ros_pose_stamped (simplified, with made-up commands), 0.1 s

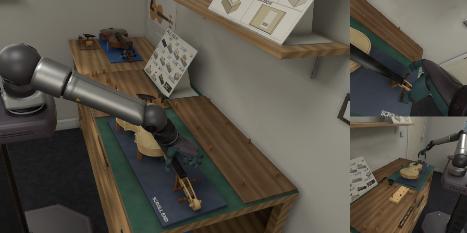R 511 -388 131, -1 1 -100, 100 0 -1, 80, tips 15 0 125, 23 94 126, 6 96 126, -10 40 66, -21 39 59. Base. Camera 159 -1068 775, 36 78 -52, 92 -37 8
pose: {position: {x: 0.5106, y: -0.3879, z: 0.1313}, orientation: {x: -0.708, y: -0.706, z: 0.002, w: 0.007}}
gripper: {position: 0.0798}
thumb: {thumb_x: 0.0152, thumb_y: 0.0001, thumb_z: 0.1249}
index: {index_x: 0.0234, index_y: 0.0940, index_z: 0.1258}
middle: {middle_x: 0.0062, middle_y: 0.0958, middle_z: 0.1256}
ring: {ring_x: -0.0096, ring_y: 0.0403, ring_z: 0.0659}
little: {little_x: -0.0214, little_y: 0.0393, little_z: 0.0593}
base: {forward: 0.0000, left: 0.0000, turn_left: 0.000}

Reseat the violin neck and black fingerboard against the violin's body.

pose: {position: {x: 0.5105, y: -0.3638, z: 0.1343}, orientation: {x: -0.705, y: -0.709, z: -0.033, w: 0.009}}
gripper: {position: 0.0624}
thumb: {thumb_x: 0.0152, thumb_y: 0.0101, thumb_z: 0.1249}
index: {index_x: 0.0234, index_y: 0.0840, index_z: 0.1258}
middle: {middle_x: 0.0063, middle_y: 0.0838, middle_z: 0.1256}
ring: {ring_x: -0.0096, ring_y: 0.0403, ring_z: 0.0654}
little: {little_x: -0.0212, little_y: 0.0393, little_z: 0.0587}
base: {forward: 0.0001, left: 0.0000, turn_left: 0.000}
